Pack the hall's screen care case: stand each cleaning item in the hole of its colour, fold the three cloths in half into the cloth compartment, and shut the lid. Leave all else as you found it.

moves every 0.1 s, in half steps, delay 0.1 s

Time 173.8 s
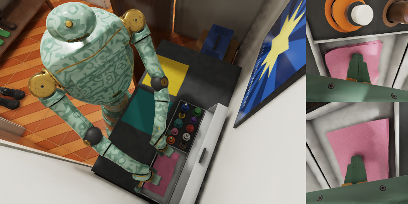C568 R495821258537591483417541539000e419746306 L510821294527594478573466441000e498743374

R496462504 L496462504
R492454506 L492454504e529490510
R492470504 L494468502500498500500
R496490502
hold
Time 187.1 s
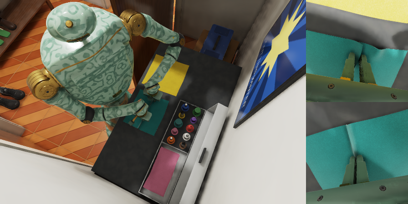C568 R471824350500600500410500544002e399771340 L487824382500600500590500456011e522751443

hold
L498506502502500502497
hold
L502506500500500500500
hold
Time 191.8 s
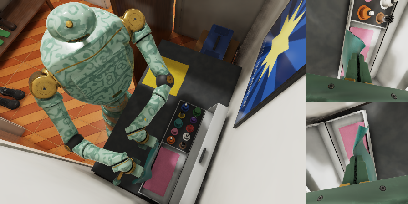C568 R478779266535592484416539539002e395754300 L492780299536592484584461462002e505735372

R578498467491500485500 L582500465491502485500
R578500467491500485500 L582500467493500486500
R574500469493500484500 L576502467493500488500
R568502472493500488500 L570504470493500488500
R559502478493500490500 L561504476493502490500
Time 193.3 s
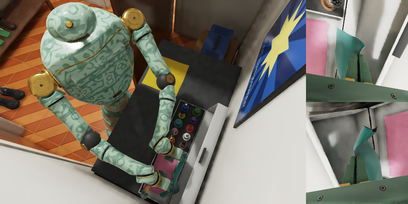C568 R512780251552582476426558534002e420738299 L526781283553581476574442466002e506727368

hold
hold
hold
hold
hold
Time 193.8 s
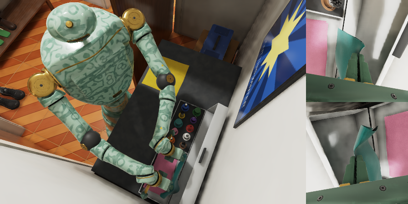C568 R512780251552582476426558534002e420738299 L527781283553582476574442466002e506727368

hold
hold
R500500500 L500500500
R500510500 L500510500
R500522500 L500522500
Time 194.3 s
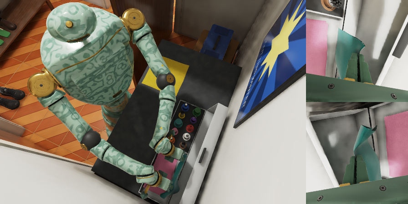C568 R512780251552582476426558534002e420738299 L527781283553582476574442466002e505727368

R500532500 L498532500
R498536502 L498536502
R494536504 L494536504
R488532507 L488532507
R481528509 L481528509
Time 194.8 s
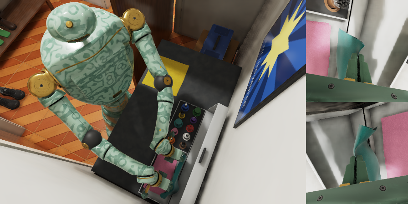C568 R511789251552582476426558534002e420739301 L526790283553582476574442466002e502730367

R473524512 L473524514500500502500
R471522514 L471522514
R471522516500500502500 L471522516
R469522514502500504500 L469522514500500502500
R469522514 L469522516502500504500
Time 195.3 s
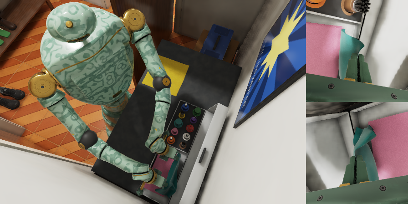C568 R504796254552582476425557534002e412747302 L519797286552582476574443466002e501735369

R469520514502500504500 L469520516504500506500e498506504
R469518516504500508500 L469518516504500508500
R469518516505500510500 L469518516504500508500
R469518516504500508500 L469518516502500508500
R471518514504500508500 L469518514503500510500
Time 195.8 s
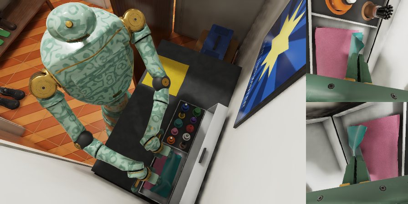C568 R496802258547586479422552536002e405753303 L511803291547586479577448464002e500738371

R473520512505500510500 L473520512505500510500
R477524511505500512500 L477522511507500512500
R481526509505500514500 L481524509507500512500
R483524509505500514500 L481524509505500512500
R483522509505500512500 L481524509505500514500
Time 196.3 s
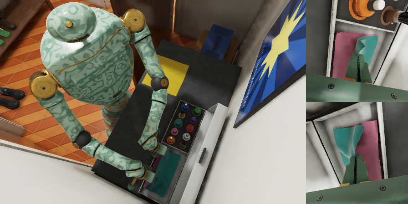C568 R489808261539591482418542538002e403754304 L504809294539591483582458462002e498741372

R486518507505500510500 L486520507505500510500
R490514505504500508500 L490512505502500506500
L494506502500500504500
R498500502 L498500502500500502500
hold
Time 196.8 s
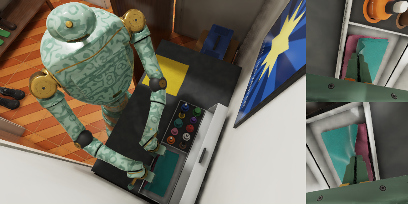C568 R486813262531594486415534539002e405754304 L500814295531594485585466461002e496742372

hold
hold
hold
R500500500500500500518 L500500500500500500518
hold
hold
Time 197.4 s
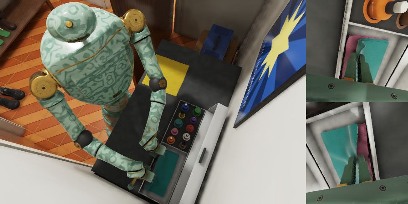C568 R486813262531594486415534539020e405754304 L500814295531594486585466461018e496742372

hold
hold
hold
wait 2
R498496502 L500496502
R498490502 L498490502
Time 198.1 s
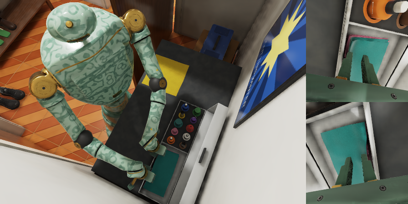C568 R486813263531594486415534539020e405754304 L500814295531594486585466461020e496742372

R494482502 L496482502
R492472502 L494472504
R490468505e490506503 L490468505
R490468505 L488468505
R492470504 L492470504
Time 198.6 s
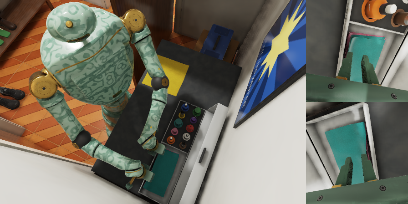C568 R484806263531594486415535539020e402755304 L499807296531594485585466461020e499742373

R492472504 L492472504
R494480504 L494480504
R496490502
L498498500
hold
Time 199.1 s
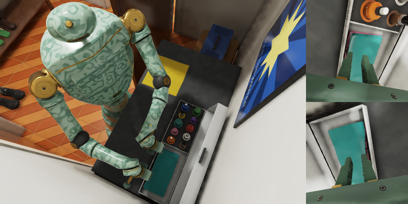C568 R482801264531594486415534539020e400756304 L497802297531594485585466461020e501741374

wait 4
L498498500
hold
hold
hold
L491496519502500502530
L482494537502500504500
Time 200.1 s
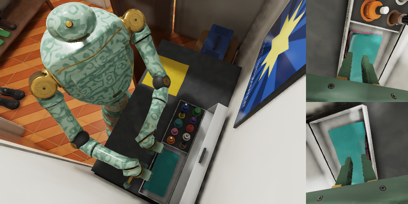C568 R482801264531594486415534539020e400755304 L497802296531594486585466461020e500741373

L477492554502500506500e530516534
L470488566504500508500
L465488580504500508500
L467488588505500510500
L480494593507500510500
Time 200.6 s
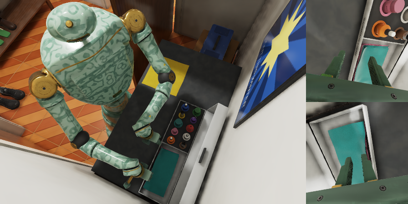C568 R482802264531594486415534539020e400755304 L490799312526596487587471460050e508746384

L496500596506498508500
L508504598506498508500
L514506597506500508500
L518508599506500508500
L520508599504500508500
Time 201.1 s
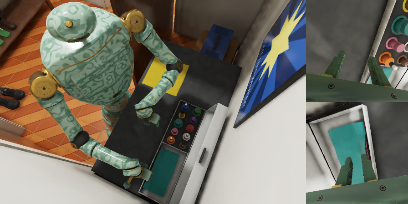C568 R482801264531594486415534539020e400755304 L489799338518598491589480459050e519750403

L520508599504500508500
L518508597504500506500
L518506597504498506500
L520506599506500508500
L520508599506500508500
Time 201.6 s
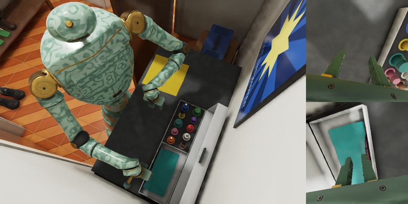C568 R482801264531594486415534539020e400755304 L494801364512599494590487459050e528747428

L518508597504500508500
L516512595502500508500
L514520591504498506500
L507530582504498506500
L502536568502498506500
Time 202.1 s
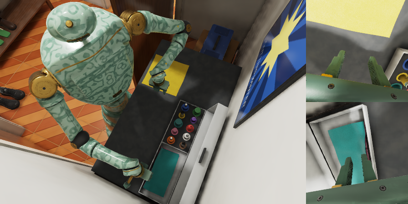C568 R482801264531594486415534539020e400755304 L499805391505600498591495458050e531736454

L499538556502496504500
L499534548502496504500
L500526538
L500520526500500502500
L499510514
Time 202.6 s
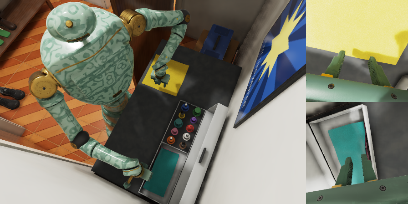C568 R482801264531594486415534539020e400755304 L499815406501600499592499460050e529730466

hold
hold
L500500500
L500502500
L500510500
L498518500
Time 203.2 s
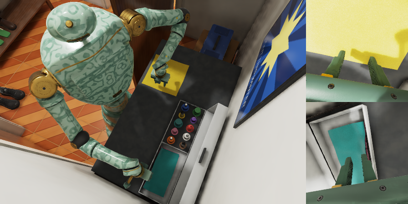C568 R482801264531594486415534539020e400755304 L499816408500600500592500460050e528730466

L498524500
L500526500
L500524500
L498522500
L500516502
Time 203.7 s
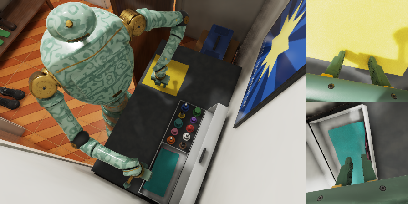C568 R482801264531594486415534539020e400755304 L499822407500600500592500460050e527733465

L500508500
hold
hold
L498506494
L493506484
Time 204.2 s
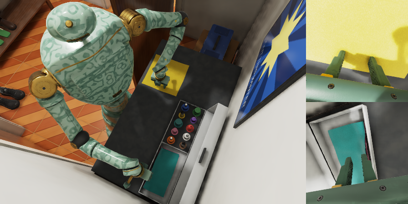C568 R482801264531594486415534539020e400755304 L499824407500600500592499460050e527734465

L486506467
L477506451500500502500
L472506442
L470506436
R500500498 L468506434
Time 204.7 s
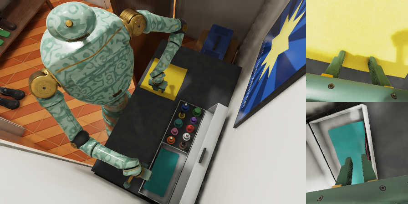C568 R482801264531594486415534539020e400755304 L494824398501600500592499461050e525741458

L470506438
L481506459
hold
hold
hold
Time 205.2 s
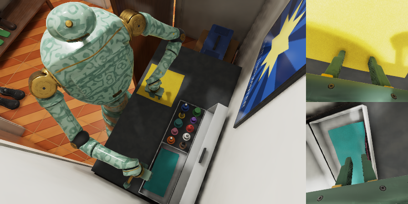C568 R482801264531594486415534539020e400755304 L490824388501600500592499461050e523749449

L486506471
L475506445500502502500
L470506434
L470506434
L470506436
